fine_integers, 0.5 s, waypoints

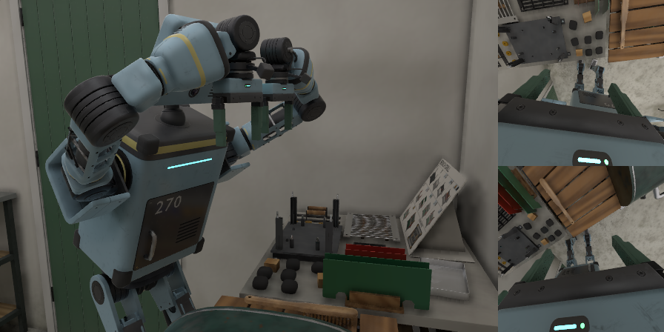R 417 -119 441, 0 0 -100, 0 -100 0, 110. L 322 174 437, 0 0 -100, 0 -100 0, 110. Base. Camera 939 -785 532, -59 79 -18, 80 60 -2
41670,-11855,44124,-31388,6,-38,11000,32233,17405,43722,-31399,-15,-19,11000,0,0,0

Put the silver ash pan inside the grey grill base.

41551,-11767,44180,-31409,8,-50,11000,32115,17503,43725,-31415,-15,-55,11000,476,-387,-346
